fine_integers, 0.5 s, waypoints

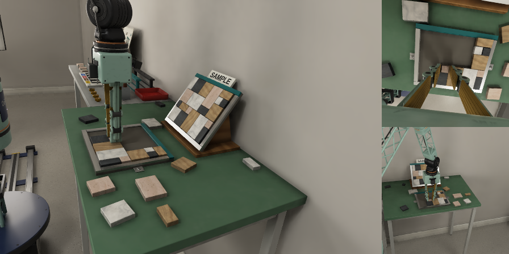R 472 -541 45, 0 0 -100, 0 -100 0, 34. Base. Camera 309 -1283 384, 46 80 -38, 88 -47 8
47169,-54108,4459,-31407,13,-19,3432,0,0,0

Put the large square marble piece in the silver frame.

46960,-55326,5871,-31394,968,-12,6026,1,70,-1
